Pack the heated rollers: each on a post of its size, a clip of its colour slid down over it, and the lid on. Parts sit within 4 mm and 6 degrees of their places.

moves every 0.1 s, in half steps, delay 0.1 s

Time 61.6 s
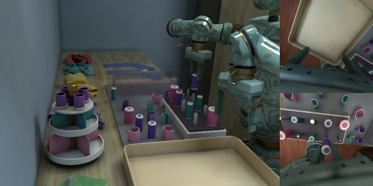C521 R566593535500600500448500585029e549549604 L571587422500600500449500586110e630557388

R501526498
R500536500
R500538500
R501544502e502544501
R502552501e504550501
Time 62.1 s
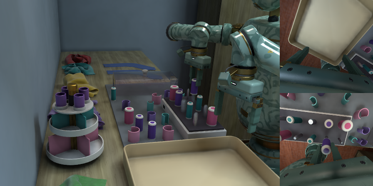C521 R566601534500600500448500585029e549557604 L571587422500600500449500586110e630557388

R502552501e505548503
R500544500500502500510e507540502
R500528500500502500508
hold
hold
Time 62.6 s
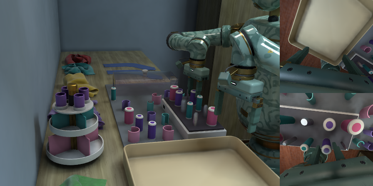C521 R566612534500600500449500586037e550566604 L571587422500600500449500586110e630557388

hold
hold
hold
R501470502 L489484513500504500500
R499438504 L473474530500510500487e458482508
R488422524 L451486555500516500500e432480517
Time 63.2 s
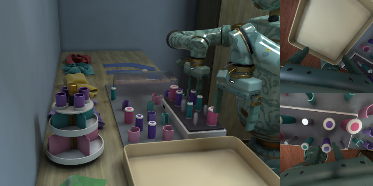C521 R566606535500600500449500586037e549560604 L569584424500600500452500588102e626556389

R476424548 L435508572500518500472e418486525
R465436568500500500500 L429524580500522500500e414496533
R458448580 L429532580501524502479e414510541
R455456590 L430538578501526502500
R453462592 L430540578501526502490
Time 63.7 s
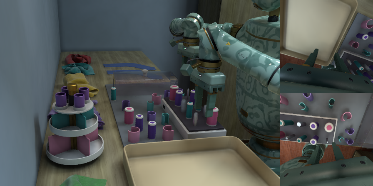C521 R556590552500600499448500586037e557549623 L551590444501600500471501596053e603556399

R454468594 L430544578501526502500
R452472595e552504566 L430546578502526501500
R450478597e552506558 L432546577502526501500
R450482597e553502554 L430546578501524502500
R449482600e548504545 L430544578501524502500
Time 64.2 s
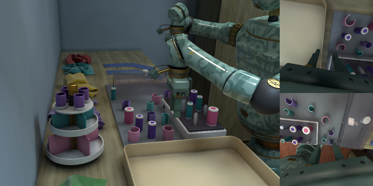C521 R544583577500600499448501586037e571549641 L533602464501600500494500600043e584566417

R450486597e541504534 L434544575501522502500
R450490597e538508531 L440540567501518502500
R450492595e532506524 L451532555501514502500
R456494587 L474520532
R466496570 L491508511
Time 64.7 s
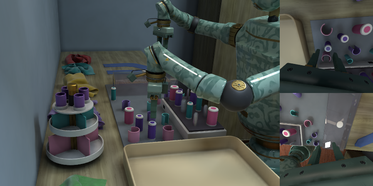C521 R531580602500600499448501586037e580550649 L519610480501600500508500600043e575572437

R480498539
hold
L502500499500500500500
hold
R502500499 L502504499
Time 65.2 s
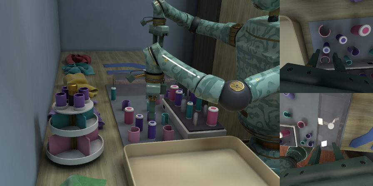C521 R528580607500600500448500586037e581550649 L519611480500600500508500600043e575573437

L502528501e506528507
L505554503
L505562503
L502548501
L502530499
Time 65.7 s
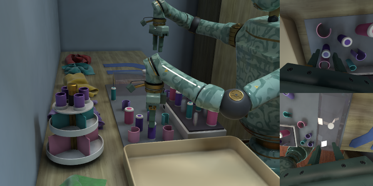C521 R528580607500600500449500586037e581551649 L519622480500600500508500600043e577581439

L502518499
hold
hold
hold
L500498500500500500479
hold
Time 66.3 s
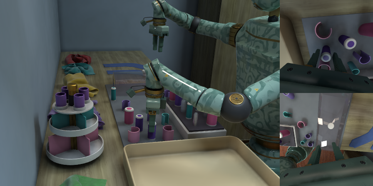C521 R528580607500600500449500586037e581551649 L519625480500600500508500600043e577583439

hold
L502500501
L502482501
L504452501
L515428500500504500500
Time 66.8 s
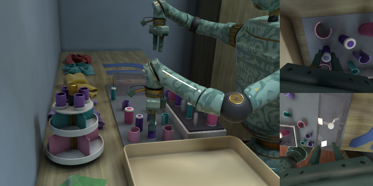C521 R528580607500600500449500586037e581551649 L519622480500600500508500600029e577580438

L534418503500506500500
L554418508500508500500
L569426510500510500500
L580436511499512498500e511454459
L586450511501512498500
